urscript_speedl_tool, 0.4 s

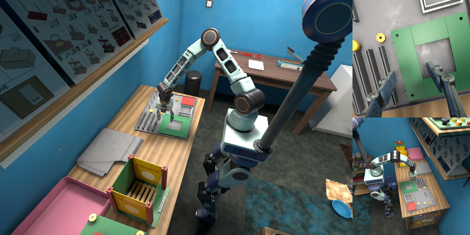R -15 856 898, 4 98 18, 98 0 -19, 72. Base. Camera 928, 5 68 73, 100 -7 0

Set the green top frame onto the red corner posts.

speedl(in_tool([0.021, -0.004, 0.017, -0.01, 0.02, 0.04]), a=5)
rq_move(121)
set_base([0.000, 0.000, 0.000])
